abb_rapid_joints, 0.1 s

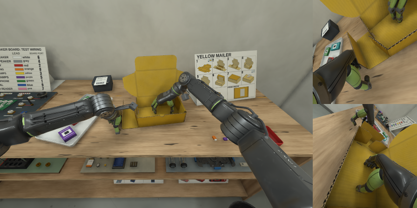R joints 76 10 -63 41 96 -77 -64, 609 -36 17, 1 1 -100, 4 100 1, 74, tips 15 0 124, 21 89 126, 4 90 125, -12 91 122, -27 92 108. L joints 81 46 -86 109 56 -81 73, 500 182 9, -14 -2 -99, -98 -15 14, 30, tips 16 -16 107, 16 -79 108, 6 -44 74, -10 -40 66, -21 -39 59. Torso joints 300. Base. Head 0 39. Camera 103 1 480, 78 0 -63, 0 -100 0
T_ROB_R: MoveAbsJ [76.3,10.0,-62.7,40.7,95.6,-76.9,-63.8], vmax, fine, tool0;
T_ROB_R: g_MoveTo 74.1;
T_ROB_R: Set_thumb [14.6,0.2,124.1];
T_ROB_R: Set_index [20.6,89.0,125.7];
T_ROB_R: Set_middle [3.6,89.7,124.9];
T_ROB_R: Set_ring [-12.3,91.0,121.8];
T_ROB_R: Set_little [-27.4,92.3,108.1];
T_ROB_L: MoveAbsJ [80.5,46.0,-85.7,108.6,55.6,-81.0,73.2], vmax, fine, tool0;
T_ROB_L: g_MoveTo 30.3;
T_ROB_L: Set_thumb [15.7,-16.1,107.2];
T_ROB_L: Set_index [15.7,-79.2,107.8];
T_ROB_L: Set_middle [6.1,-43.5,74.1];
T_ROB_L: Set_ring [-9.6,-39.9,66.4];
T_ROB_L: Set_little [-21.1,-38.8,59.4];
Set_torso [299.7];
Set_base [0.0,0.0,0.0];
Set_head [0.1,38.9];

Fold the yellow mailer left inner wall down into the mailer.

T_ROB_R: MoveAbsJ [75.1,9.5,-63.4,39.2,94.9,-76.4,-65.0], vmax, fine, tool0;
T_ROB_R: g_MoveTo 70.3;
T_ROB_R: Set_thumb [14.8,5.2,124.4];
T_ROB_R: Set_index [20.6,89.8,125.6];
T_ROB_R: Set_middle [3.6,89.4,125.5];
T_ROB_R: Set_ring [-12.6,91.3,122.0];
T_ROB_R: Set_little [-27.3,91.9,107.8];
T_ROB_L: MoveAbsJ [82.3,44.7,-84.4,108.0,57.6,-83.2,72.7], vmax, fine, tool0;
T_ROB_L: g_MoveTo 30.1;
T_ROB_L: Set_thumb [15.7,-15.9,107.2];
T_ROB_L: Set_index [15.7,-78.9,108.0];
T_ROB_L: Set_middle [6.1,-43.5,74.0];
T_ROB_L: Set_ring [-9.6,-39.9,66.6];
T_ROB_L: Set_little [-20.6,-38.8,59.4];
Set_head [0.2,39.1];
